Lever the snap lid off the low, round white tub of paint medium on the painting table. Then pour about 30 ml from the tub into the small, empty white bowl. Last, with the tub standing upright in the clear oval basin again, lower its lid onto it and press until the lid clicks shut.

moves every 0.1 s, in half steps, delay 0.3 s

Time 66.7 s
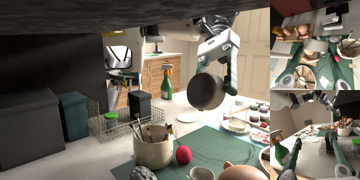C516 R493547490577500436436500423106e361557525 L542533348467571437450543575082e590488466

hold
hold
hold
hold
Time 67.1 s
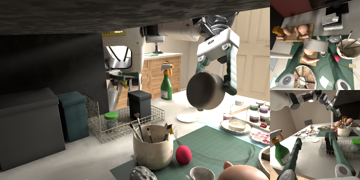C516 R493547490577500436436500423106e361557525 L541533348467570437450543575082e590488466

hold
hold
hold
hold
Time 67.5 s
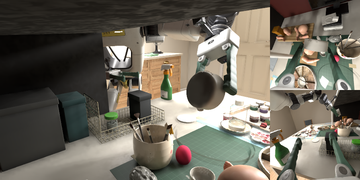C516 R493547490577500436436500423106e361557525 L541533348467570437450543575082e590488466

hold
L502502501494496516500
L506504502486494532500
L510506503480492546500
